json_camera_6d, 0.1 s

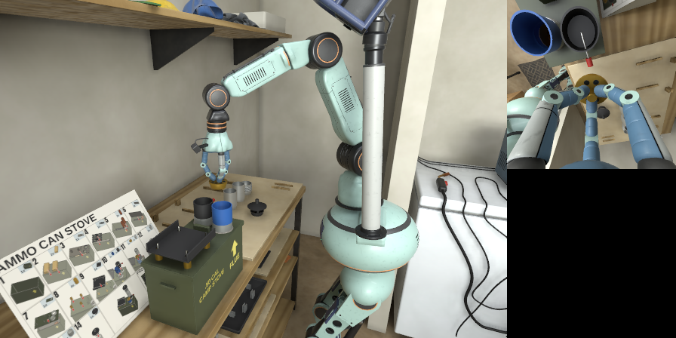R -113 25 1009, -1 94 34, -40 -32 86, 10, tips 0 -12 146, 11 7 146, -12 7 146. Base. Camera 659, 0 -94 -34
{"arm": {"position": [-0.113, 0.025, 1.009], "rotation": [-0.918, 0.123, -0.377, -0.396, -0.318, 0.861], "gripper": 0.010, "thumb": [0.000, -0.012, 0.146], "index": [0.011, 0.007, 0.146], "middle": [-0.012, 0.007, 0.146]}, "base": [0.000, 0.000, 0.000]}

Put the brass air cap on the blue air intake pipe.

{"arm": {"position": [-0.101, 0.029, 0.959], "rotation": [-0.918, 0.126, -0.376, -0.396, -0.314, 0.863], "gripper": 0.000, "thumb": [0.000, 0.005, 0.137], "index": [-0.008, -0.004, 0.133], "middle": [0.009, -0.007, 0.132]}, "base": [0.000, 0.000, 0.000]}
